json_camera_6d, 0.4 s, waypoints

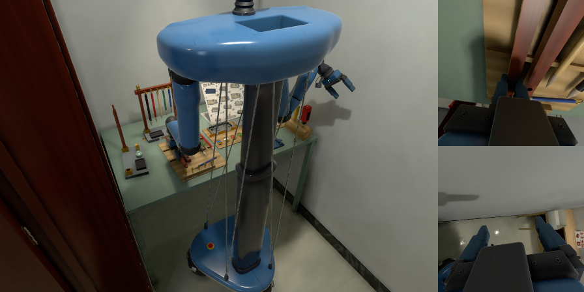R 660 -283 1386, 71 69 15, 37 -18 -91, 94. L -230 70 1555, 14 90 41, 87 -31 39, 17. Base. Camera 1851, -1 -79 -61
{"right": {"position": [0.660, -0.283, 1.386], "rotation": [0.602, -0.701, 0.383, 0.367, -0.184, -0.912], "gripper": 0.094}, "left": {"position": [-0.230, 0.070, 1.555], "rotation": [-0.480, -0.305, 0.823, 0.866, -0.314, 0.389], "gripper": 0.017}, "base": [0.000, 0.000, 0.000]}

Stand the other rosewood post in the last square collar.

{"right": {"position": [0.660, -0.284, 1.386], "rotation": [0.602, -0.701, 0.383, 0.367, -0.184, -0.912], "gripper": 0.094}, "left": {"position": [-0.270, 0.054, 1.543], "rotation": [-0.613, -0.350, 0.709, 0.790, -0.274, 0.548], "gripper": 0.000}, "base": [0.001, -0.001, 0.000]}
